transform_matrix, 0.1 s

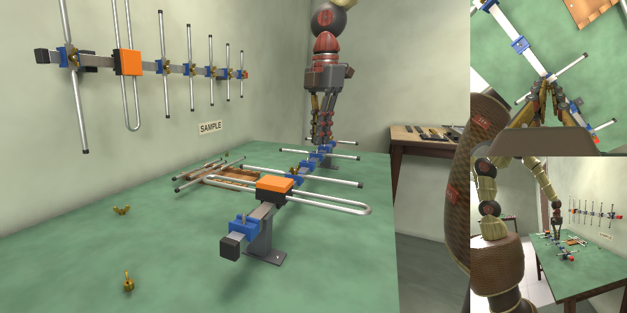R 493 -30 124, 0 0 -100, 77 -64 0, 9. Base. Camera 428 668 246, 39 -88 -26, -92 -40 0
matrix: 0.636 0.772 0.003 0.493 0.772 -0.636 0.001 -0.030 0.002 0.002 -1.000 0.124; gripper: 0.009
base: 0.000 0.000 0.000

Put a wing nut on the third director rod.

matrix: 0.636 0.771 0.005 0.494 0.771 -0.636 -0.002 -0.030 0.001 0.005 -1.000 0.122; gripper: 0.006
